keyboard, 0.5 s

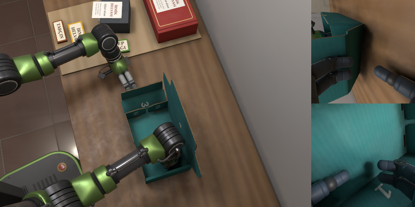R 39 1192 301, 0 88 48, -1 -48 88, 42, tips 0 -29 127, 12 30 130, -12 30 131. L -80 1169 481, 45 50 -74, -15 86 49, 32, tips 0 26 129, 12 -23 130, -12 -24 131. Base. Camera 1208, 0 94 35, 100 0 0

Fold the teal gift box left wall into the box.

R> z19 L> d10 r29 s28 k5 l2 x1 thumb 0 -1 1
